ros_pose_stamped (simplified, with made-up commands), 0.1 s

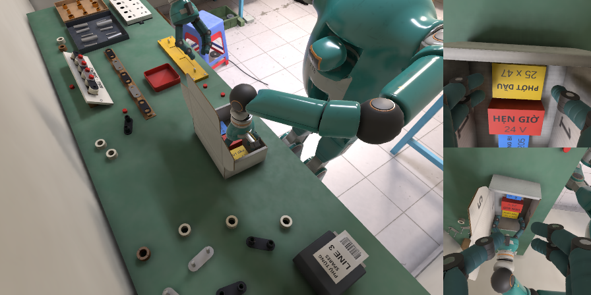R 517 -196 256, -5 59 -81, -97 -22 -10, 32, tips 0 -25 145, 12 25 146, -12 25 146. L 517 68 48, 1 0 -100, 100 1 1, 83, tips 0 52 145, 12 -49 147, -12 -48 147. Base. Camera 792 466 751, -27 -51 -82, -88 48 -1
right_pose: {position: {x: 0.5173, y: -0.1959, z: 0.2561}, orientation: {x: -0.753, y: 0.581, z: 0.210, w: 0.227}}
right_gripper: {position: 0.0323}
right_thumb: {thumb_x: 0.0000, thumb_y: -0.0246, thumb_z: 0.1451}
right_index: {index_x: 0.0115, index_y: 0.0248, index_z: 0.1463}
right_middle: {middle_x: -0.0115, middle_y: 0.0249, middle_z: 0.1464}
left_pose: {position: {x: 0.5165, y: 0.0679, z: 0.0479}, orientation: {x: 0.704, y: 0.710, z: 0.001, w: 0.004}}
left_gripper: {position: 0.0830}
left_thumb: {thumb_x: 0.0000, thumb_y: 0.0516, thumb_z: 0.1454}
left_index: {index_x: 0.0115, index_y: -0.0486, index_z: 0.1467}
left_middle: {middle_x: -0.0115, middle_y: -0.0484, middle_z: 0.1469}
base: {forward: 0.0000, left: 0.0000, turn_left: 0.000}

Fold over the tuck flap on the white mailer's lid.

right_pose: {position: {x: 0.5463, y: -0.1855, z: 0.2763}, orientation: {x: -0.689, y: 0.581, z: 0.300, w: 0.313}}
right_gripper: {position: 0.0279}
right_thumb: {thumb_x: 0.0000, thumb_y: -0.0220, thumb_z: 0.1447}
right_index: {index_x: 0.0115, index_y: 0.0226, index_z: 0.1459}
right_middle: {middle_x: -0.0115, middle_y: 0.0222, middle_z: 0.1460}
left_pose: {position: {x: 0.5149, y: 0.0701, z: 0.0836}, orientation: {x: 0.704, y: 0.710, z: 0.001, w: 0.003}}
left_thumb: {thumb_x: 0.0000, thumb_y: 0.0505, thumb_z: 0.1454}
left_index: {index_x: 0.0115, index_y: -0.0499, index_z: 0.1467}
left_middle: {middle_x: -0.0115, middle_y: -0.0495, middle_z: 0.1469}
base: {forward: 0.0000, left: 0.0001, turn_left: 0.000}
